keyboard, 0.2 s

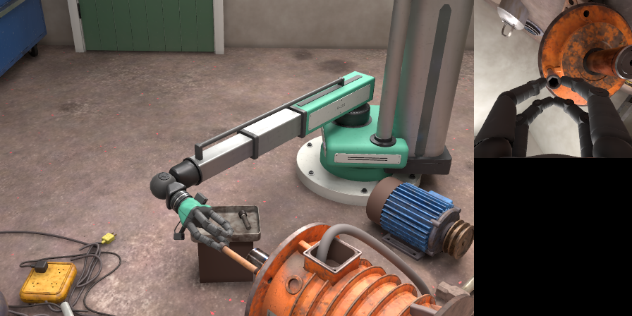R -41 885 1092, 67 18 -72, 56 52 65, 18, tips 17 -16 146, 18 19 147, -18 6 144, -18 -6 143. Camera 1184, 0 51 86, 100 1 0

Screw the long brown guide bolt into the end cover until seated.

> z4 thumb 0 -3 1 index 0 3 1 middle 0 4 1 ring 0 -4 1
